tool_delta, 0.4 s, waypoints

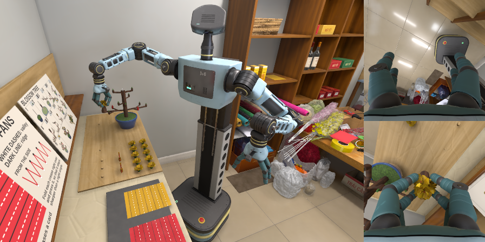R -487 468 1096, -1 100 0, -62 -1 -79, 20, tips 19 -18 130, 19 18 131, -19 19 131, -19 -19 131. L 295 536 586, 0 100 0, -76 0 65, 112, tips 19 66 131, 19 -66 131, -19 -66 131, -19 66 131. Base. Camera 751, 1 47 88, 100 -2 0

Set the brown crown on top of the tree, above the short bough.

R463430443501501444485t499512496i500481493m500480492r500519493 L500500500 B500500500
